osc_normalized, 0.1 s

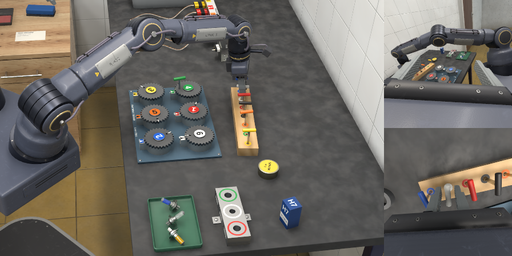R 690 -384 71, 8 -14 -99, -85 -53 0, 25. L 398 78 366, -19 -98 -7, -94 20 -28, 110. Camera -715 -1305 1271, 60 48 -63, 64 -76 3

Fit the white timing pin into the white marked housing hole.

[0.000, 0.000, 0.000, 0.000, 0.000, 0.000, 1.00, 0.000, 0.000, 0.000, 0.000, 0.000, 0.000, -1.00]
